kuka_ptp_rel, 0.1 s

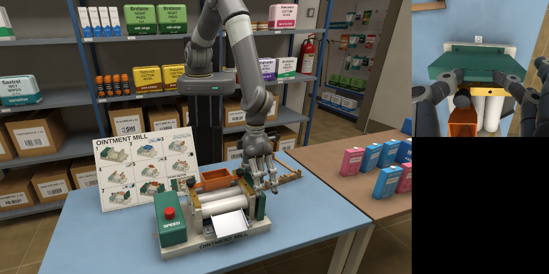R joints -26 49 3 102 -12 32 -2, 545 262 177, 2 2 -100, 91 42 2, 47, tips 0 -40 176, 30 95 176, 0 31 178, -30 94 176. Torso joints 968. Base. Camera 1247 193 664, -89 -13 -43, -13 99 -3

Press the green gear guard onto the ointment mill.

PTP_REL {A1 0.01, A2 -0.20, A3 0.01, A4 0.05, A5 -0.03, A6 0.17, A7 -0.06}
GRIP(51.6)
SET_thumb({thumb_x 0.0, thumb_y -1.4, thumb_z 0.1})
SET_middle({middle_x 0.0, middle_y 1.9, middle_z 0.1})
